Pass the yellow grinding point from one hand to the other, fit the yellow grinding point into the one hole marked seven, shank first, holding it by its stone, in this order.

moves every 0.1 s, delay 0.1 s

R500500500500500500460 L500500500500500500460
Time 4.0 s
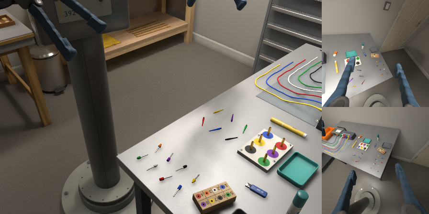C538 R465566399567572481471502404124e355558377 L541557434509560420403487480124e578562543

R503504498500500500460 L499504497502502499460
R508510495499499499460 L498512492504504498460
R517521489498498498500 L497525482508508497500
R527533483497497497460 L496540472512512496500
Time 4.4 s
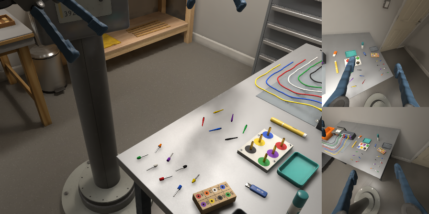C538 R467569398568571481471502404095e356560377 L540560432507562422402490483106e579563540

R535542478496496497460 L494551464515516495460
R539548476496496497460 L493558459516517494460
R540551475496496496460 L492562458516518494460
R540552475496496496460 L492563458516518493473
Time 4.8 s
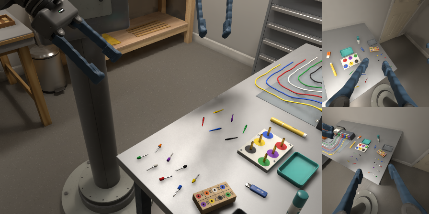C538 R478582391570569481475499403068e360570378 L538576420498574433400497500028e579569525

R541553475496496496460 L492563459517518493500
R541553475495497496473 L493563459517517493500
R540554475495497496500 L493563460517517493500
R539554475495496495500 L494563461516517493500
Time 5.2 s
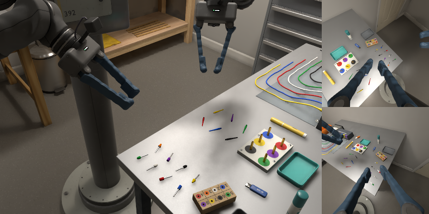C538 R491599383574565482479496402017e365582379 L536596407492586449402502519017e577573508

R538554475495496495500 L494564462516518493500
R538555476496496496500 L494564463516518493500
R538555476496496496500 L494565463516518493500
R538556476496497496500 L495565464516517493500
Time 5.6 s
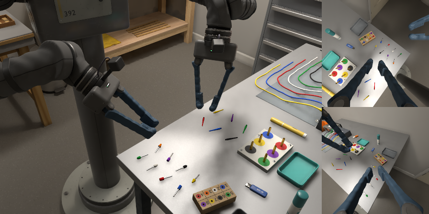C538 R505618374577561483485492402017e371593383 L534619394490595470409503541017e571575491

R537556477495497496500 L495566466516517494500
R536557477495497496500 L496566467516516494500e465510444
R533554479496497496500 L497562471513514495500
R529549481 L497557476509510496500
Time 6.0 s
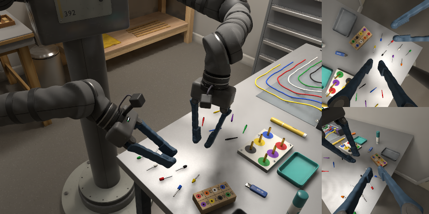C538 R515634368580558483487488401017e380602387 L532638384492599487417500555017e561577473

R523539485498499498500 L498546482505506497500
R516528490 L498534488
R510517493 L499521492
hold
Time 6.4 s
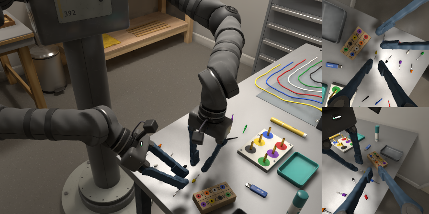C538 R521644364581556483488487402017e386606389 L532650380493599492420499560017e554581466

hold
hold
hold
R501500500
R504501502 L500502500
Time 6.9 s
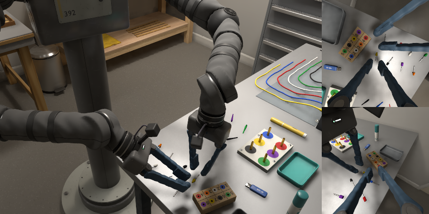C538 R521645364581556483488487402017e386607390 L532651379494599492420500560017e554582466

R508503505 L501505500
R515507510 L501509501
R519511513 L501512501
R518517512 L500514501
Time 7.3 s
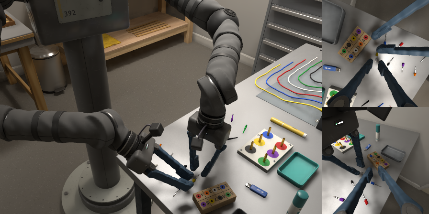C538 R525647366581556483488487402017e390608391 L532653379494599492420500560017e554583466

R513520508 L500513500
R507519504 L500511500
R503514502 L500507500
R501508501 L500504500
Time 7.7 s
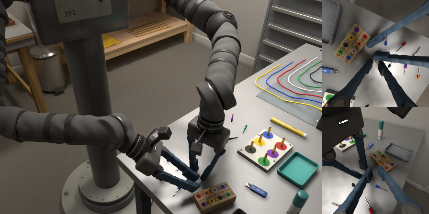C538 R528653368581556483488487402017e393611394 L532657379494599492420500560017e553585466

hold
hold
hold
L500502500500500500491
L500502500500500500491
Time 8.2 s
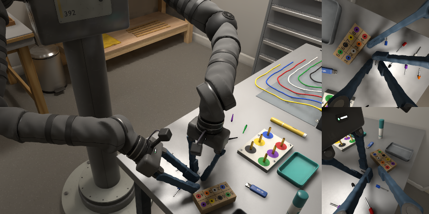C538 R528653368581556483488487402017e393611394 L532657379494599492420500560017e553585466

L500502500500500500491
hold
L500502500500500500493
hold
L500501500500500500495
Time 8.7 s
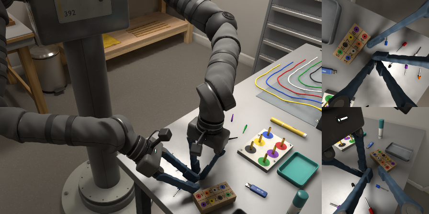C538 R528653368581556483488487402017e393611394 L532657380494599492420500560004e553585466

hold
hold
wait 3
R500500500501500500500
R500497500503501500500 L500500500
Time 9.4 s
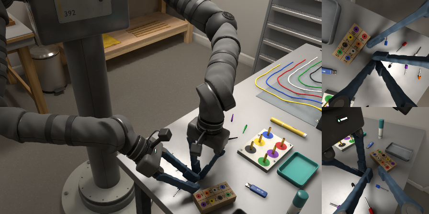C538 R528653368581556483488487402017e393611394 L532657380494599492420500560002e553585466

R499492499508502499500e498493495 L500498500499500501500
R499487499514503498500 L500496500498500502500
R498484499519504497500 L499492499494499504500
R499483499522505496500 L499489499489498507500
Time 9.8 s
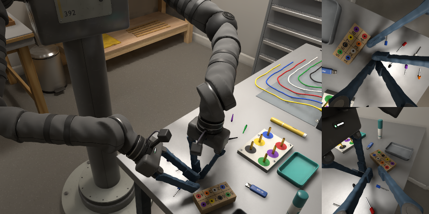C538 R528651368581556486486496401017e393609392 L532657380493599490420500560002e554585468

R498482499523505496500 L499487499486497509500
R498482499524506496500 L499487500484497510500
R498482500524506496500 L498486500483497511500
R498482500524506495500 L498486500483496511500
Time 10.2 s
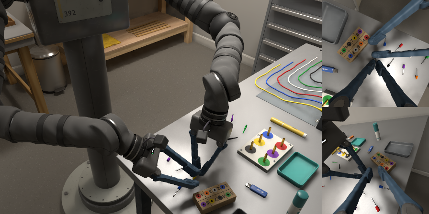C538 R527645368584555496479525405017e392608391 L531652379483595474418501557002e559590478

R498482500524505495500 L499486501482496511500
R497482500524505496500 L499486502482496511500e507525541
R497482500524505496500 L499487503482497511500
R497482501524505496500 L499487504483497511500
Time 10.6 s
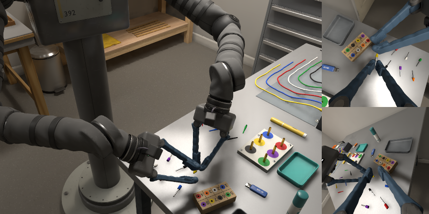C538 R527640368586551504476547415017e391608391 L531648380475587458416502554002e562597491

R498482502524506496500 L499488505483497511500
R498483504524506496500 L499488506483497511500
R500487508524506496500 L499490506483496511500
R502492512523505496500 L499492506484496510500
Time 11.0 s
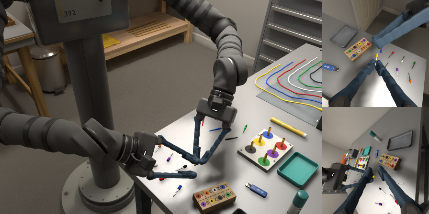C538 R526634368589545511474568432017e391610392 L531645381467574442414501550002e563604503

R503498513520504496500 L499494504487497508500
R504501511516504496500 L500496503491498506500
R504503508511503498500
R503503506
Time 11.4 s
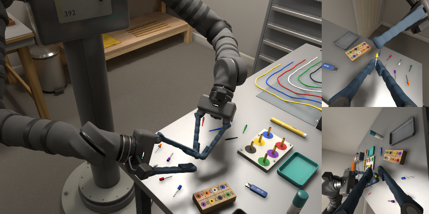C538 R527633372591538516474582449017e391614395 L531643383463563432412500547002e561608510

hold
hold
hold
hold
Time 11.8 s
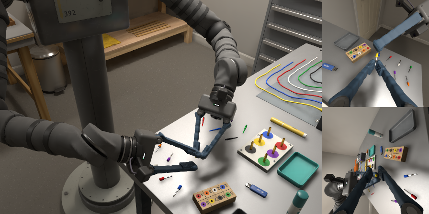C538 R527634373591537516474584453017e391614396 L531643383463562431412500547002e561608511

R502502503501500499500
R504505506
R506508510
R507509512501499500500
R506508512
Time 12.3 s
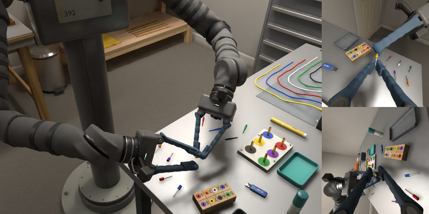C538 R529636376592537517475585454017e392616397 L531643383463562431412500547002e561608511

R505506509
R503504506500500500500
hold
hold
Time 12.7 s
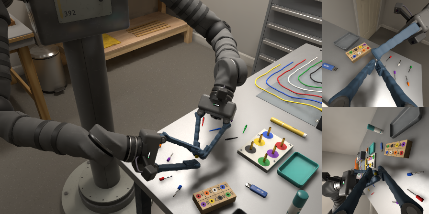C538 R530637378591537517475585454017e393616398 L531643383463562431412500547002e561608511

hold
hold
R500500500500500500489
hold
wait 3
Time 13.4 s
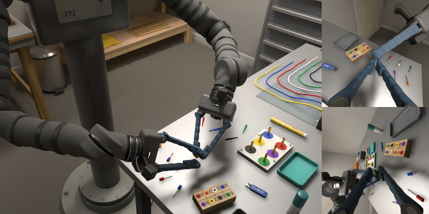C538 R530637378591537517475585454008e393617398 L531643383463562431412500547002e561608511

hold
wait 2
L500500500500500500524
hold
hold
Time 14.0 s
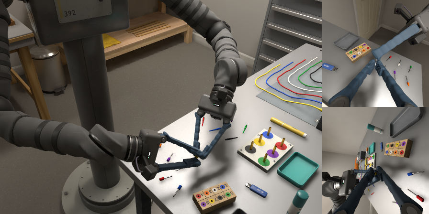C538 R530637378591537517475585454007e393617398 L531643383463562431412500547009e561608511

hold
hold
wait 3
L501499503
L503498506
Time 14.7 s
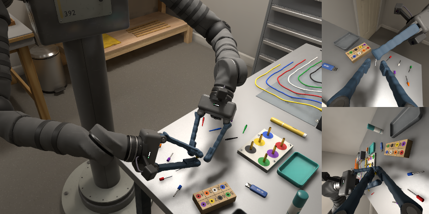C538 R530637378591537517475585454007e393617398 L531642383463562431412500547030e561608511

R500500499499500500500 L505497513
R501499498497499501500 L506496519
R502497493492498503500 L505495523
R504494488486497506500 L502495525
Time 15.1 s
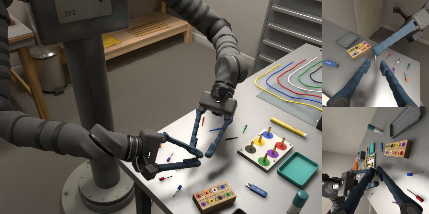C538 R531637377591538517474583451007e394616398 L532641388463562431412500547030e563607516

R506491482481496508500 L498497526501500499500
R507490479478496509500 L494498526
R508490477476495510500 L491499526
R508492476475495510500 L488501525501501500500
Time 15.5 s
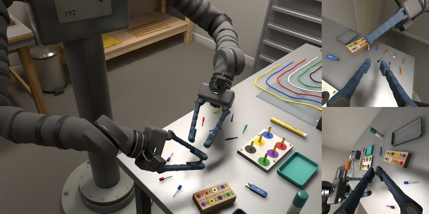C538 R532634372586549511470568433007e397607391 L531640396464563431412500547030e564605524

R508493476475495510500 L485502523
R508494476476495510500 L483503521
R508496476476495510500 L481503520501500500500
R508499476475495510500 L481504519
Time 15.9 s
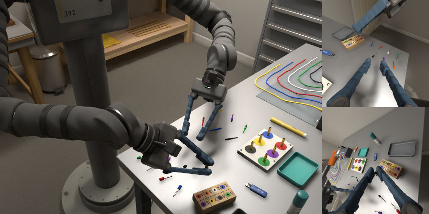C538 R535633364580560502469544416007e403598386 L526641403463563432412500547030e565605529

R508503477475495510500 L482504516
R508506479475495510500 L484504513501500500500
R507511481477496510500 L487503510
R506516484478496509500 L491502507
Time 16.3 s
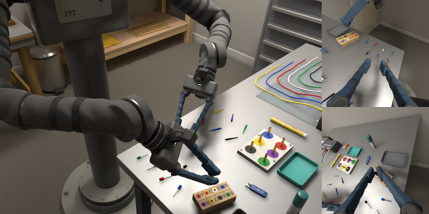C538 R538634357573567489470517406007e408591385 L521642408464564432412500547030e564605533

R504519489483497507500
R503519493489498504500
R501516497494499502500
R501512499 L499500500
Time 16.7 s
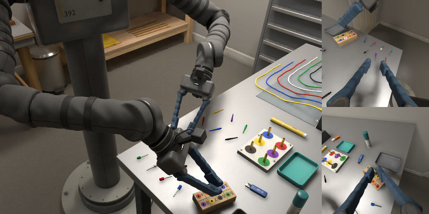C538 R539640354570569481473501404007e412591386 L520643408464564432412500547030e564605533

R500507499
hold
hold
hold
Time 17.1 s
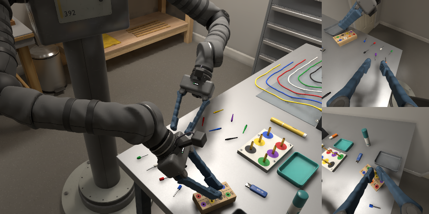C538 R539642354570569480473500404007e412592386 L519643408464564432412500547030e564605533

R499502500
R498503500499500500500
R498505500
R499506500
R500507500
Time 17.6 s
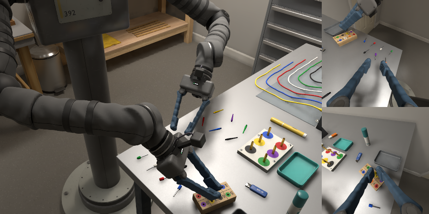C538 R538643354570569479473499404007e411592386 L519643408464564432412500547030e564605533

R500508500
R500508500
R500508500
R500509500
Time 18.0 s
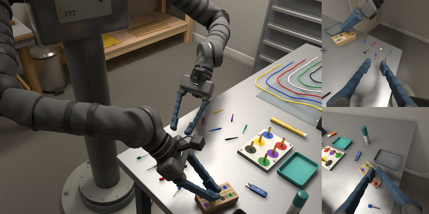C538 R538645354570569479473499404002e412594387 L519643408464564432412500547030e564605533

R500510500
R500511500
R499513500
hold
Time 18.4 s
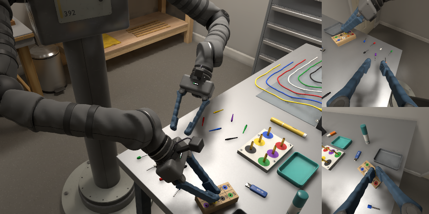C538 R538647354570568479473499404002e412595387 L519643408464564432412500547030e564605533

hold
hold
R500505500500500500516
hold
hold
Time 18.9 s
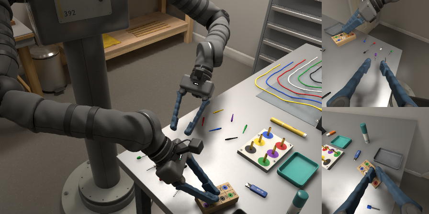C538 R538647354570568479473499404002e411595388 L519643409464564432412500547030e564605533

hold
hold
hold
hold
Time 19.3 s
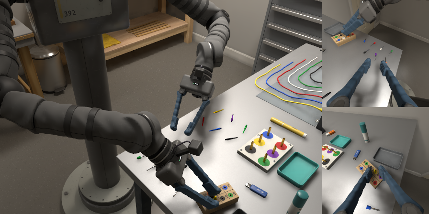C538 R538648354570568479473499404022e412595388 L519643409464564432412500547030e564605533

hold
R500494500
R498486501
R493471502
R486459504
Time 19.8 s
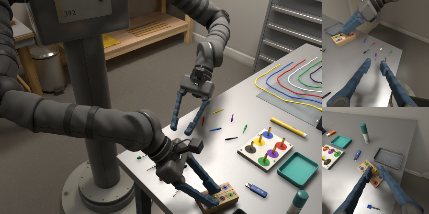C538 R537643354570568479473499404022e410594387 L519643408464564432412500547030e564605533

R479452506
R474452508
R472457508
R474463508
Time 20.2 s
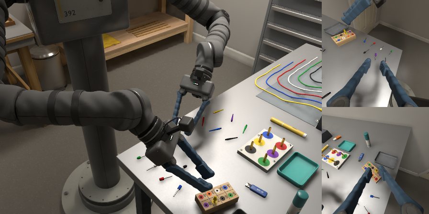C538 R530630356570568479472498404022e402588381 L519643408463564432412500547030e564605533

R479472506
R485481505
R491490503
R496495501
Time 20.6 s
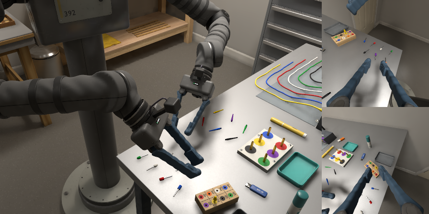C538 R524623358570568479473498404022e396585379 L519643408464564432412500547030e564605533

hold
hold
hold
hold
